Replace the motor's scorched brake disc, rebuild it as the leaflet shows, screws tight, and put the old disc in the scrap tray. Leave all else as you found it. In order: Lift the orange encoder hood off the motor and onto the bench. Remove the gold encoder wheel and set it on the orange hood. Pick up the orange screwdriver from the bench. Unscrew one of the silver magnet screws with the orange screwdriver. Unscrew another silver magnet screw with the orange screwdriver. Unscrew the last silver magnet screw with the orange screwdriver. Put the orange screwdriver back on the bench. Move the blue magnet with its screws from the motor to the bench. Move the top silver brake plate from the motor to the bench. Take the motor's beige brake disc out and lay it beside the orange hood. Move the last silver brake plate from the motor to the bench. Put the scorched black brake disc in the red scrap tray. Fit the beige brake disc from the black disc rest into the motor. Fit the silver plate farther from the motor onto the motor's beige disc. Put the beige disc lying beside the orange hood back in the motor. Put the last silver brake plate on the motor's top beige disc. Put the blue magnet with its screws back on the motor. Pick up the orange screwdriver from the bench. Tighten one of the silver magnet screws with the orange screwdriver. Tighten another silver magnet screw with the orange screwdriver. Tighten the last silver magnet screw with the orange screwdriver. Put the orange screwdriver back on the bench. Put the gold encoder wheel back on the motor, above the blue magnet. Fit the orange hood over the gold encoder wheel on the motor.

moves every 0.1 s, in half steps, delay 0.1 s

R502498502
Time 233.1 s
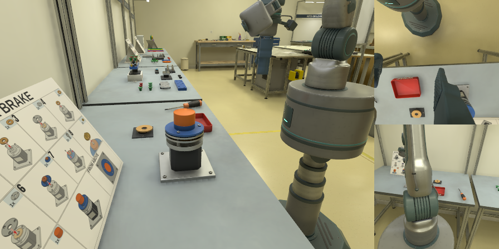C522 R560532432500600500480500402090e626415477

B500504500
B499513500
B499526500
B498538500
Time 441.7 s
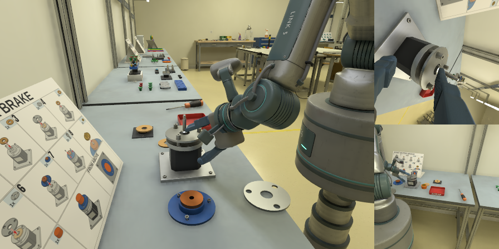C522 R503563390447550568469414540072e577450379

hold
R502496502500500500461
hold
hold
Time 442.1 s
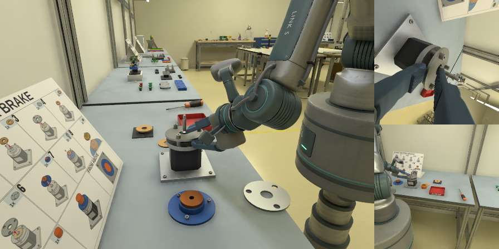C522 R503563389447551568469414540020e578450379

hold
R498496509505500505500
R498494509517500515500
R498492509529500523500
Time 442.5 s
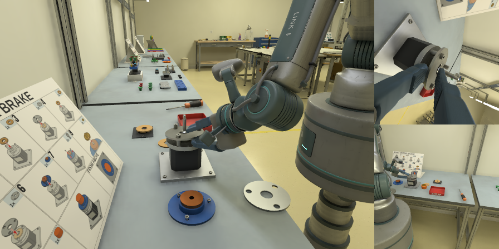C522 R503562389445545570472411536020e577452377

R499492506534500526500
R504492499529500521500
R506492497515500513500
hold
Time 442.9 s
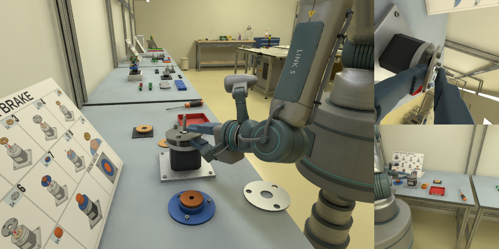C522 R503562390440523577486403518018e574462370

hold
hold
R500502502507500503494
R501504504512500508500
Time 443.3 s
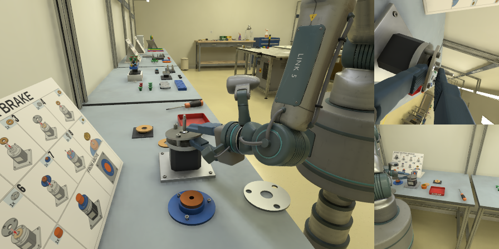C522 R503562390440521577487402516017e574464369

R500502502509500506500
R502498502
hold
hold
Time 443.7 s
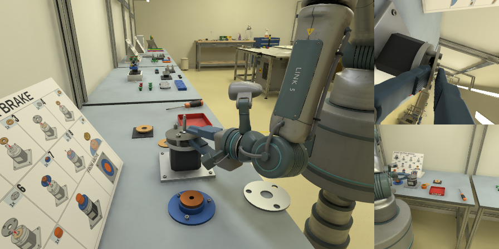C522 R503563390439516578490401512013e573467368

hold
hold
R502500502502500502487
R503504504505500505500
R502502502505500507500
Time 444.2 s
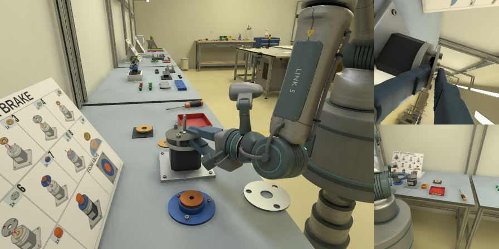C522 R503563390439513578492401511011e572469367

R502494502507500507500
R502486500509498506500
R502482500512498510500
R502478500512500510500
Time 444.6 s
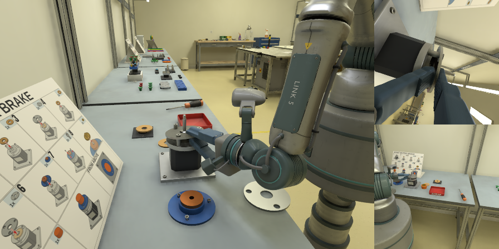C522 R503563390438506579497400504006e571472366

R502474500509500506500
R502468502505500505500
R500464502
R499470504
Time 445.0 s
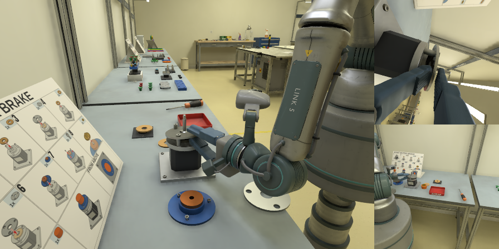C522 R503561389438501579499400501015e572473365

hold
hold
R502496502500500500500
hold
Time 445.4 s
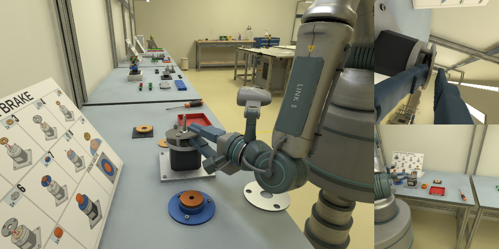C522 R503561389438502579499400502015e572472365

R502492502
hold
hold
hold
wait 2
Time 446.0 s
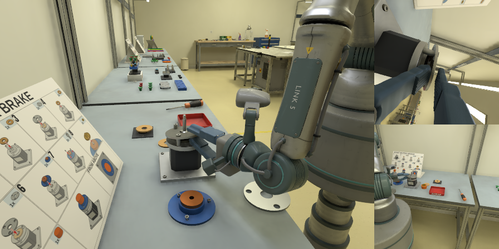C522 R503561389439502579499400502013e572472365

hold
hold
hold
hold
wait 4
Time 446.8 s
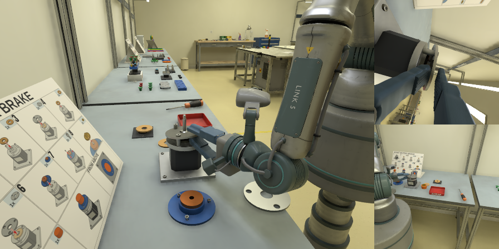C522 R503561389439502579499400502014e572472365

hold
hold
hold
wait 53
R503498504493500493509
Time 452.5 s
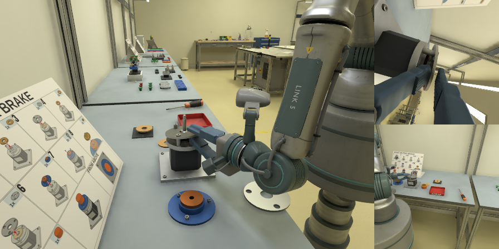C522 R503561389438502579499400501013e572472365

R503506504483500487500
R503506506477500484500
R502512508476500482500
R499510506485500487500
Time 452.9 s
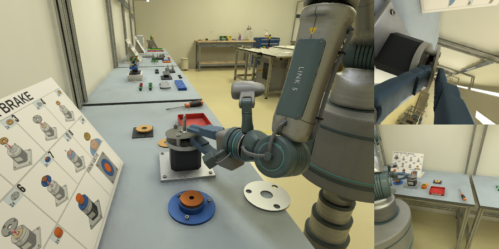C522 R503563390439520577488402516012e574464369

hold
hold
hold
hold
R501498504503500504500
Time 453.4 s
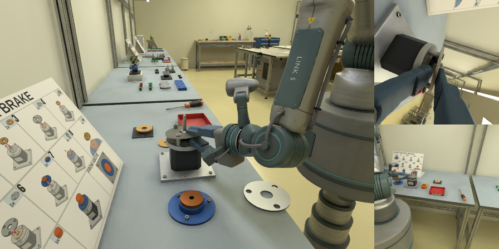C522 R503563390440523576486403519012e574463370

R499498506507500505500
hold
R502496502
hold
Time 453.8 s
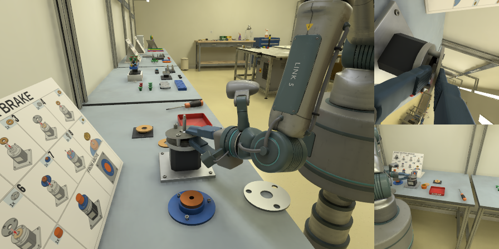C522 R503564391440520577488402515012e573465369

hold
R502498502503500504488
R502498502507500507500
hold
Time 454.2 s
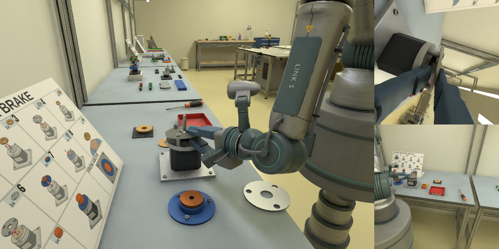C522 R503564391439516578490401513009e573467368

hold
hold
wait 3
R502496502502500502500
R500498502503500504500
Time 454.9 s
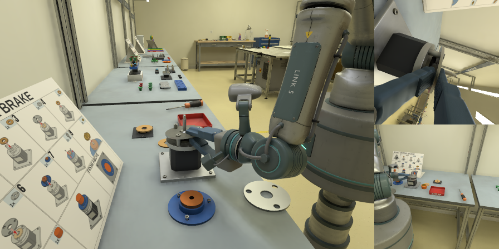C522 R503564391439515578491401512005e572468368

R500498502505500503500
R502498502505500503500
R502498502503500504500
R502496502503500506500
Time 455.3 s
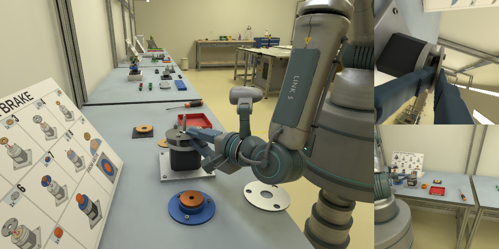C522 R503564391439512578492401509005e572470367

R502496502505500505500
R502496502505500503500
R502494502505500503500
R502494502505500505500
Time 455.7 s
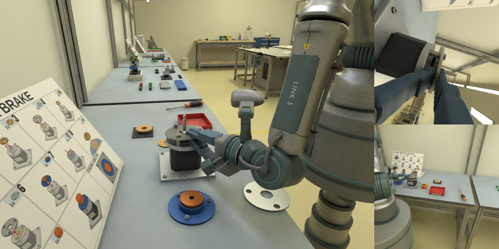C522 R503564391439508579495400506005e571472366

R502496502505500505500
R502494502507500505500
R502494502507500507500
R502494502507500507500
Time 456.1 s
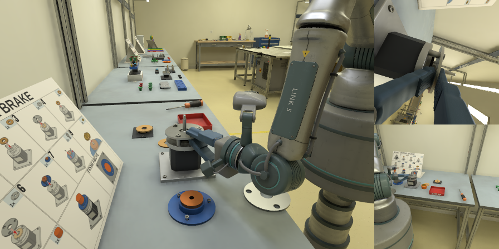C522 R503564391439502579499400502005e570475365

hold
hold
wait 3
R502494502
R502492502
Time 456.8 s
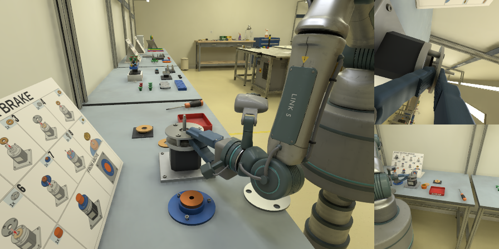C522 R503564391439501579500400500005e570476365

R502488502
R502486502
R502484502
R502484502
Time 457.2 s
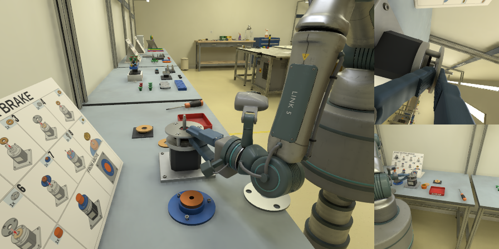C522 R503562391439500579500400500005e571474366

R502480502
R504478501502500502500
R504474501
R502474502
